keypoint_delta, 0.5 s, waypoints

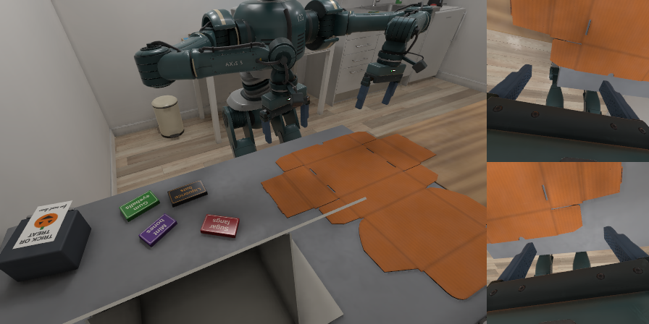R 106 364 588, 12 99 3, -89 12 -44, 110. L 404 358 728, -10 99 -5, -91 -11 -41, 110. Base. Camera 489, -3 63 78, 100 5 0

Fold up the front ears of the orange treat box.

R499499503493503501490497506 L500500500 B500500500
